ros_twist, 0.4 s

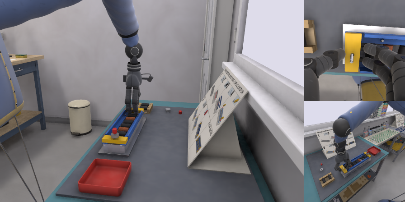R 672 118 74, 0 0 -100, -23 -97 0, 34, tips 0 -29 176, 15 27 178, -15 28 177. Base. Camera 665 -941 442, 8 95 -30, 100 -8 1

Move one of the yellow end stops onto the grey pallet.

twist: {linear: {x: 0.000, y: 0.000, z: 0.000}, angular: {x: 0.00, y: 0.00, z: 0.00}}
gripper: {position: 0.018}
thumb: {thumb_x: 0.000, thumb_y: 0.008, thumb_z: -0.005}
index: {index_x: 0.000, index_y: -0.007, index_z: -0.004}
middle: {middle_x: 0.000, middle_y: -0.009, middle_z: -0.003}
cmd_vel: {linear: {x: 0.000, y: 0.000}, angular: {z: 0.000}}
